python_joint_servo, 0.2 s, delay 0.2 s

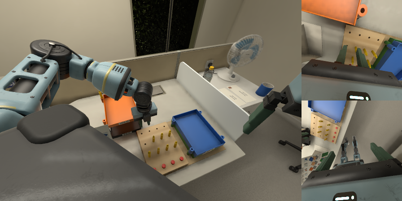R joints 113 29 -62 116 -69 115 -87, 347 -116 454, 0 0 -100, -1 -100 0, 110. L joints 115 50 -121 116 84 -66 -62, 408 255 155, 0 2 -100, 80 -60 -1, 30. Torso joints 482. Base. Head 32 44. Camera 129 43 657, 61 38 -69, 53 -85 0
right.servo_j([1.974, 0.510, -1.086, 2.022, -1.205, 2.002, -1.517])
right.gripper.move(0.110)
left.servo_j([2.000, 0.880, -2.115, 2.024, 1.461, -1.159, -1.073])
left.gripper.move(0.030)
torso.move(0.482)
base.move(0.000, 0.000, 0.000)
head.move(0.560, 0.768)

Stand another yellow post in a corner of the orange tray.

right.servo_j([1.970, 0.511, -1.087, 2.022, -1.208, 2.000, -1.518])
left.servo_j([1.878, 0.702, -2.116, 1.967, 1.362, -1.090, -0.913])
